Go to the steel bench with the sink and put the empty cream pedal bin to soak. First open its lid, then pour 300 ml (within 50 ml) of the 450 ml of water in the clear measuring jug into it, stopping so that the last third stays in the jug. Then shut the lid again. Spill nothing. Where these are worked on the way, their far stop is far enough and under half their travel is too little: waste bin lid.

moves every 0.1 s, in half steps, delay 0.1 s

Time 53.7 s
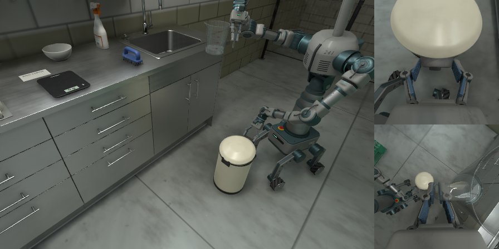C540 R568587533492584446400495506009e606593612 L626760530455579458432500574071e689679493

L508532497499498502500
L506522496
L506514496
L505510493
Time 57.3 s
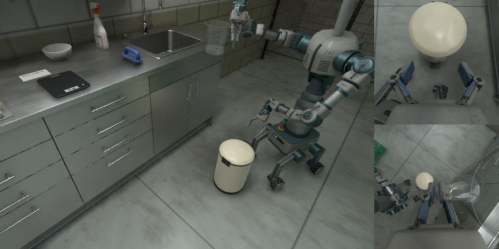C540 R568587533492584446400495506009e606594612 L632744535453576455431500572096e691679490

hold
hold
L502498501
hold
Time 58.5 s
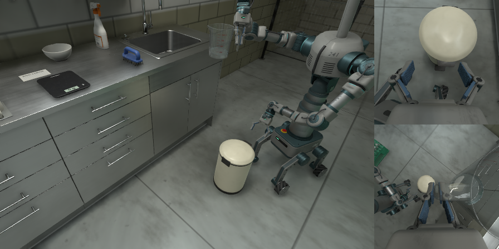C540 R574587515495584445400495502009e609593594 L638744519456576453428501569096e699679476

B498553524
B498558527
B498562529
B497565531
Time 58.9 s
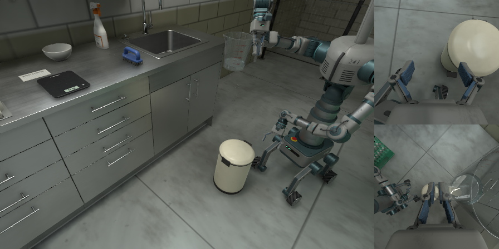C540 R588587484498584445400495495009e616593570 L651744493459576450423500564096e712679458

B497567532
B497568532
B497567531
B497564530
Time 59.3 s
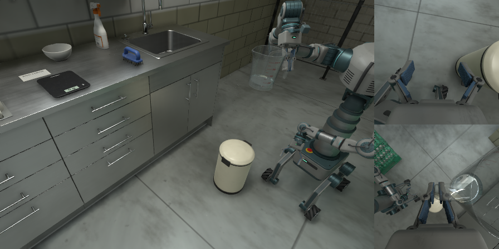C540 R613587439504584446401495484009e632593524 L674744455464576446417500555096e742679424

B498559528
B498555526
B498548522
B499542519
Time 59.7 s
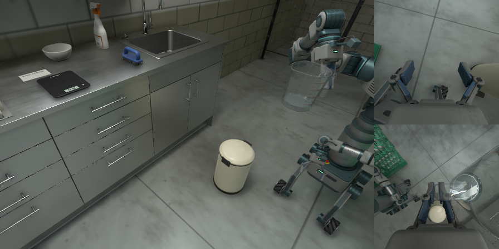C540 R631587411508584446403495477009e643594502 L692744431468576444413500549096e758679409

B499534516
B499525512
B500515507
B501506503
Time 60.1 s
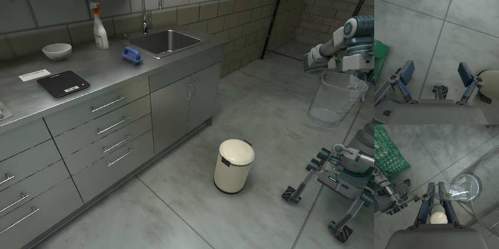C540 R645587394510584447404495473009e653594484 L703744417471576443411500545096e772679397

B502501499
L498498504 B505500496
B510501493
B515503491
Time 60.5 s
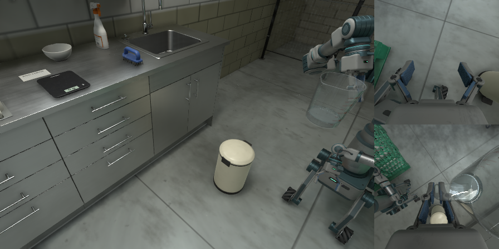C540 R642587395510584446404495474009e653594482 L702744417471576442411500546096e772679395

B519503488
B523503486
B527503484
B531503481
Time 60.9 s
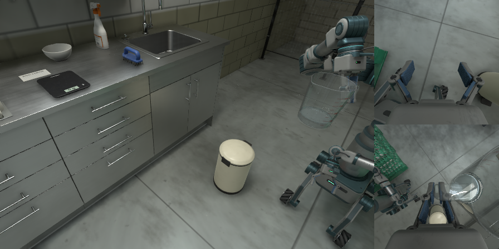C540 R632587392508584446403495478009e646593479 L693744412468576444413500549096e762679387

B535503478
B539504476
B543505474
B546505472
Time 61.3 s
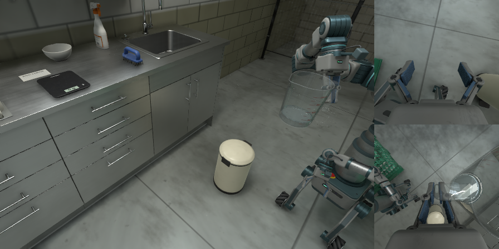C540 R617587391504584445401495484009e638594478 L679744407465576446416500555096e749679379

B549505469
B552505468
B555506466
B558506464
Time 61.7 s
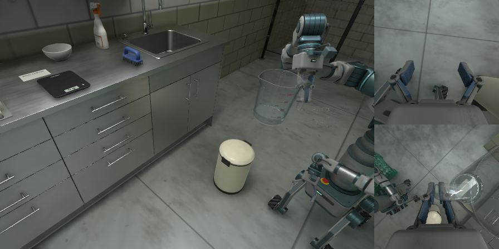C540 R592587392498584445400495495009e620594475 L655744401459576450423500564096e718679364

B560506463
B563506462
B565506460
B568506458
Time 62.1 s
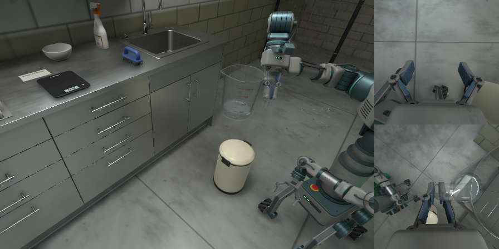C540 R564587395492584446400495507009e602594474 L628744397453576455431500572096e686679352

B568507458
B570507457
B572507456
B573507455
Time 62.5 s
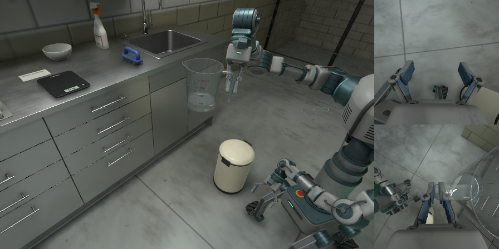C540 R534587402485584447402495520009e582594476 L597744396448576462441500581096e649679344

B573507455
B573506455
B573506455
B574507455
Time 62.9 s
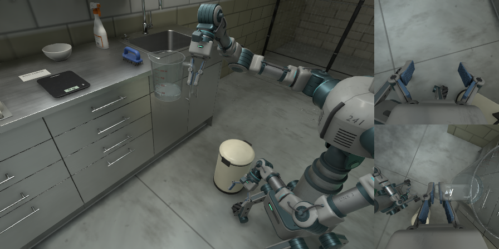C540 R503587415478584450406495534009e562594481 L565744399443576470453500588096e610679341

B574507454
B573507455
B573507456
B572507456
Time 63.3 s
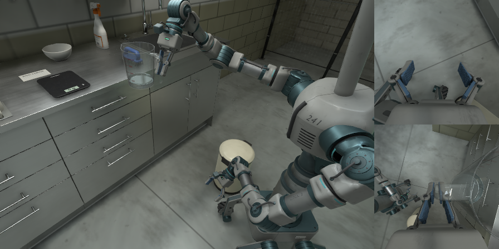C540 R478587429472584453411495545009e547594486 L537744406440576477464500593096e580679342

B570506456
B568506457
B567506459
B565506461
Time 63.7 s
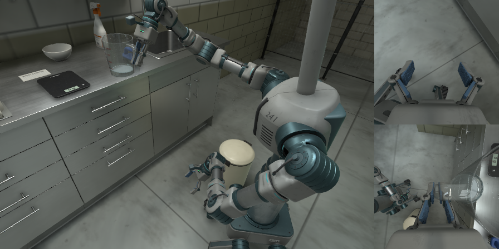C540 R453587448466584457418495556009e529594496 L509744417437576485477500597096e542679348

B564506461
B561507462
B558506464
B555506466
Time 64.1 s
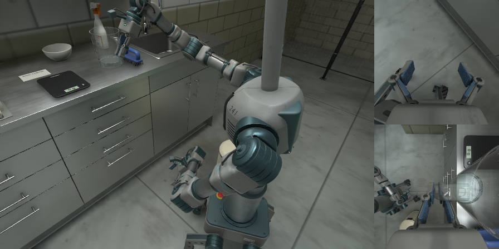C540 R431587470460584462426495567009e510594509 L482744432436576493490500599096e501679361

B552505468
B549505470
B545505472
B542505474
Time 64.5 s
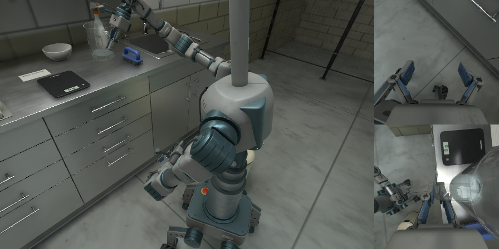C540 R418587485457584466431495573009e502594516 L466744443435576499498500600096e482679369

B539504476
B535504478
B530504481
B526503484
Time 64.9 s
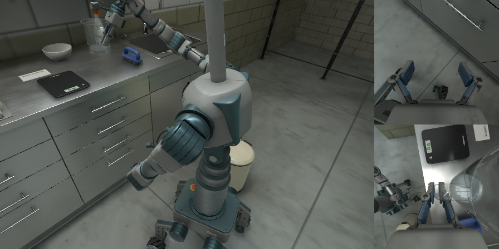C540 R409587499455584469437495577009e494594524 L454744453435576503506500600096e463679379

B523502486
B519502489
B514502491
B510502494
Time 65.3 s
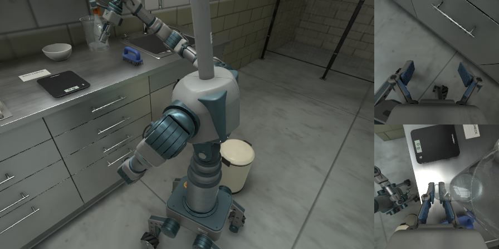C540 R403587508454584471440495580009e489594530 L446744460436576506510500600096e451679387

B506501497
hold
hold
hold
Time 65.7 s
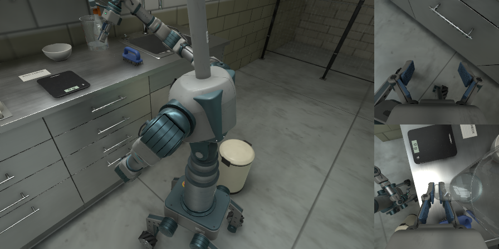C540 R403587509454584471441495580009e488593531 L445744461436576507510500599096e449679388

hold
hold
R498502510
R495510526
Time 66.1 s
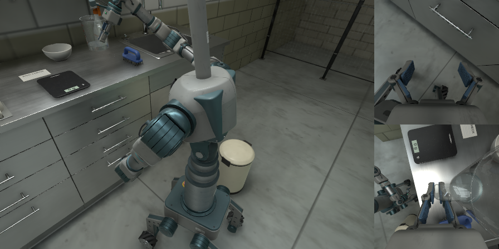C540 R403587509454584471441495580009e488594531 L445744461436576507510500599096e450679388

R490520548
R486530562
R486542563
R485554555502500501500
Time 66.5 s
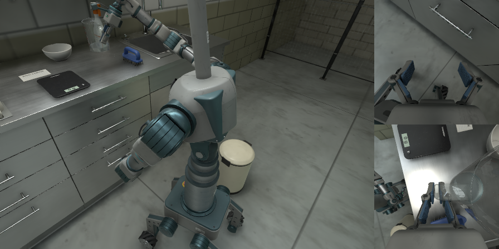C540 R399594520454584471440495580009e489595531 L445744461436576507510500599096e450679388

R486560537
R488558523
R493546512
R496530505
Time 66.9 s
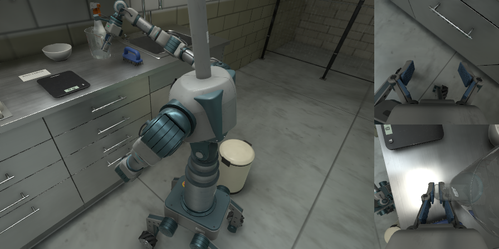C540 R396608529454584470440496580009e489601533 L445744461436576507510500599096e450679388

R498512499
hold
R502494494
hold
